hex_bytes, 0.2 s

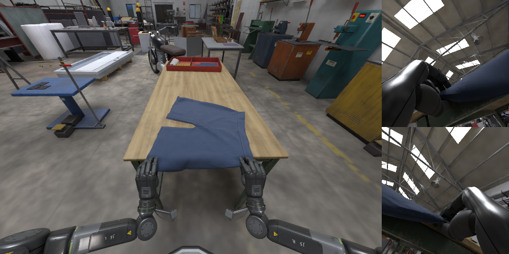R 223 474 313, -2 7 100, 0 -100 7, 2, tips 15 35 125, 21 50 126, 4 53 126, -13 50 122, -28 60 110. L -153 483 310, -2 7 100, 1 100 -7, 20, tips 15 -28 125, 21 -63 126, 4 -63 126, -12 -62 122, -28 -58 109. Base. Camera 1274, 0 66 75, 100 0 0

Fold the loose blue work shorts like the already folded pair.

8028087EA800800800FFF7FF8227F78008008007FF7D77F98008008007FF7CE7F48077DD7C0800800800E5A8017D9800801818803800822807800830800800832800800800800
